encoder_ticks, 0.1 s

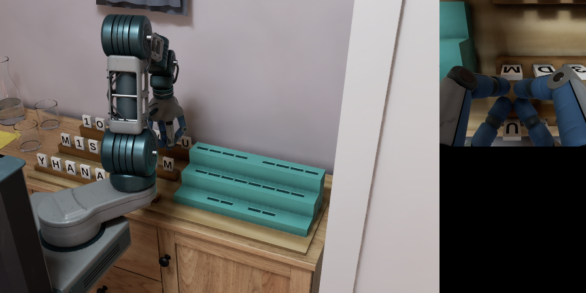R joints 34 -49 6 123 0 51 -30, 494 -11 136, 0 0 -100, 70 71 0, 13, tips 0 -17 154, 15 0 152, 0 15 152, -15 0 152. Torso joints 582. Base. Camera -654 -722 917, 78 36 -51, 42 -91 -1
2432,1492,2115,3451,2045,2627,1705,13,0,-17,154,15,0,152,0,15,152,-15,0,152,582,0,0,2048

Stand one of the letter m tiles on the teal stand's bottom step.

2433,1492,2124,3457,2045,2611,1703,32,0,-26,158,26,0,158,0,26,158,-26,0,158,582,0,0,2048
